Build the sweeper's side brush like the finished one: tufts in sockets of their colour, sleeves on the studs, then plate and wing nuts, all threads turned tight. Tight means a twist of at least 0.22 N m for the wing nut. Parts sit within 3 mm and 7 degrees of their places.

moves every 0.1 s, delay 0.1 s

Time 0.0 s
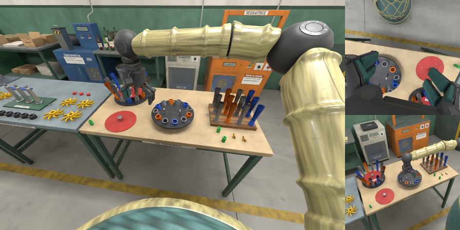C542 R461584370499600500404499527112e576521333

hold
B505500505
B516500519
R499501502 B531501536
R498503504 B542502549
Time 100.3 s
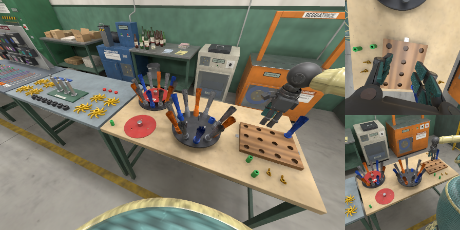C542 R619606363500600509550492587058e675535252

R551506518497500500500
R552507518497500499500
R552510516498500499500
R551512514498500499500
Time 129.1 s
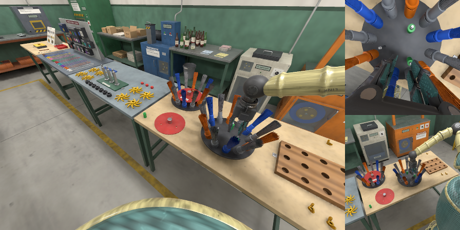C542 R580617356499600500591501458036e653510273

R520500487500504499500 B500500521
R519500487499504499500 B500500520
R518500487499504500500 B500500519
R518499487500504500500 B500500517
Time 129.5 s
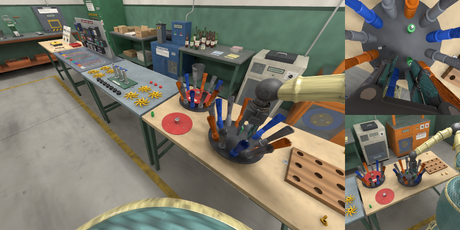C542 R589617350500600500587500451036e659511264

R517499487500504500500 B500500516
R515500488500503500500 B500500514
R512500490500503499500 B500500513
R511500490500503499500 B500500511
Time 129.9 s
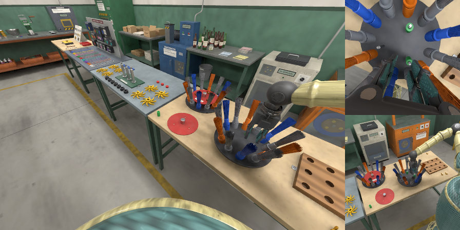C542 R597617345499600501585501447036e664513255

R510500491500502500500 B500500509
R509499492500502500500 B500500507
R508500493499502500500 B500500505
R506500495 B500500503
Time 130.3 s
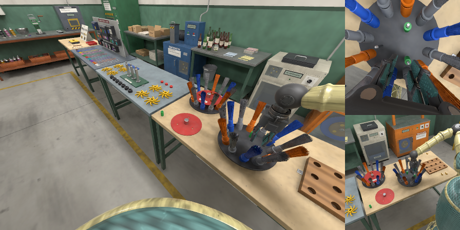C542 R602617341500600501582501443036e667515249

R504500496500501500500
R503499497
R502499497500501500500
hold
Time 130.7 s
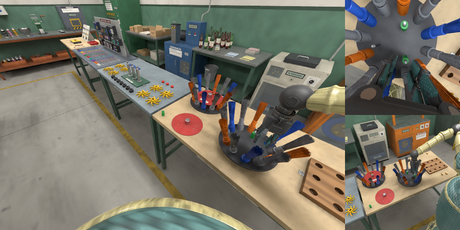C542 R604617339499600500581501442036e668516246

R500500500
hold
hold
R500498500
R501488498500498500500
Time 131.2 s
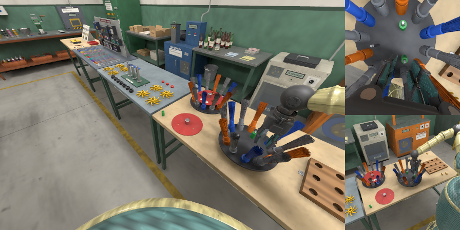C542 R605617339499600500581501441036e668516245

R501475497500496500500
R499465499500495500500
R494460503500493500500
R487456509499490499500
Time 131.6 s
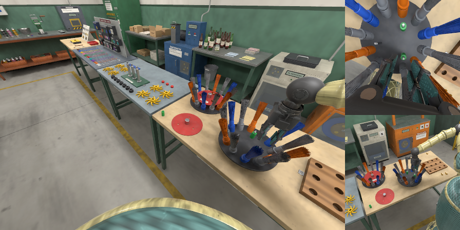C542 R605607338499600501584501445036e668514241

R480454514500488499500
R471460520500486500500
R464470525500485500500
R458484530499485500500e476484542
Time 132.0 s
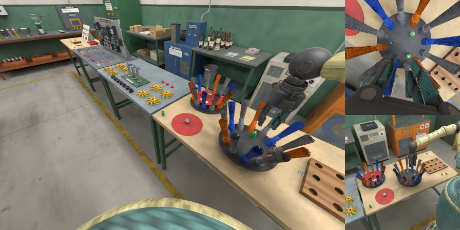C542 R597588344500600501592501461036e662505245

R455495532500485500500e474489547
R455503532500484500500e474493547
R455508531500483500503
R455512532501483501500
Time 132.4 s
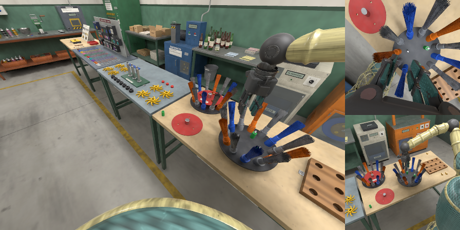C542 R577584357500600499599500484036e650499264

R455514532501483501500
R456515531501482501500
R456516531501482501503
R456517531501482500500
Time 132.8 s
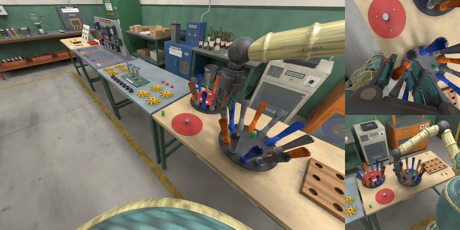C542 R558590370500600499599500511039e637500285

R456518531501482500500
R456519531500482500500
R457519530500482501500
R458520530501482501500
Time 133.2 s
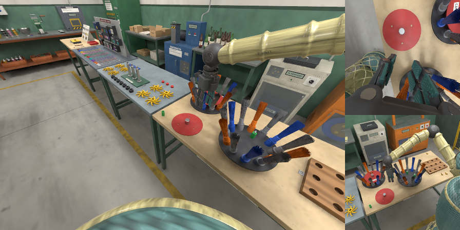C542 R538597383500600499593500537042e622506304

R458521530501482500503
R457521530501483500500
R458522530501484500500
R459523530501484501500
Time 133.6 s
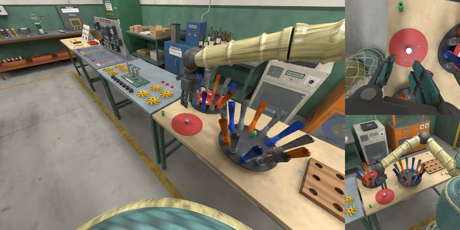C542 R519606396500600499580501561045e607515320

R459524530501484501500
R460526530501485500500
R460529529501486500500
R462532527501486500500
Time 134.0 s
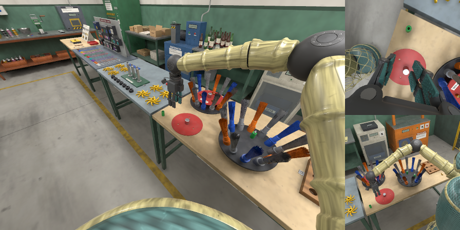C542 R501616409500600499563501578045e589527333

R466534525502487500500
R472536521502489500500
R479537516501491500500
R488531510501494500500
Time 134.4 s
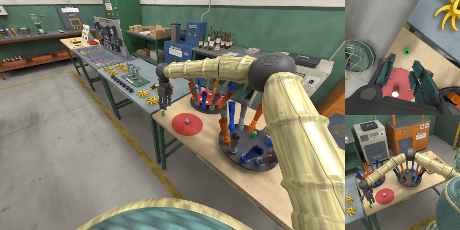C542 R485630419500600499547501588045e573541341

R496522504501496501500
R501510501
R501503500501500500500
hold
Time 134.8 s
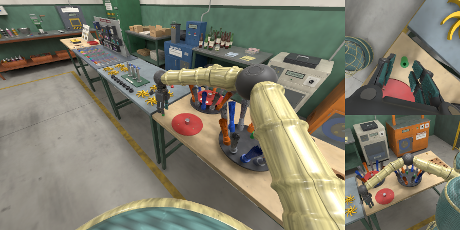C542 R482640421499600499540501591045e568549344

hold
R500504503
R500507505
R499511503
